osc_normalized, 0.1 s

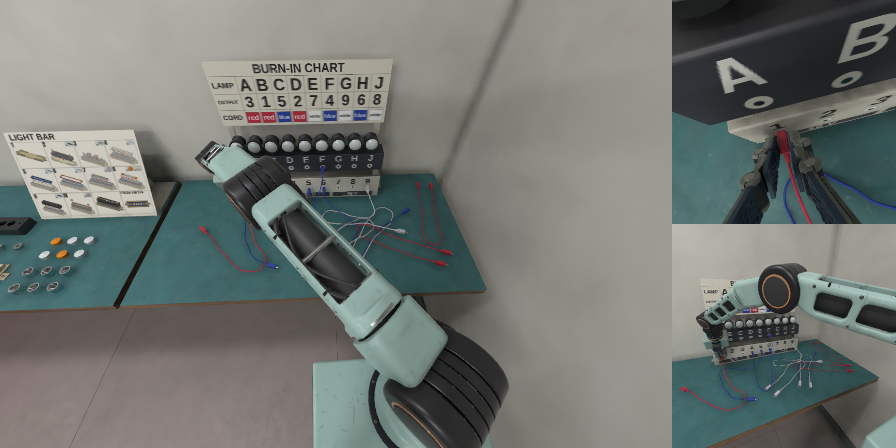R 712 410 69, 50 -1 -87, -1 -100 1, 14. Camera -3 130 708, 64 -4 -77, -6 -100 0

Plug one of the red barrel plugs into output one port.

[0.000, 0.000, 0.000, 0.000, 0.000, 0.000, 0.58]
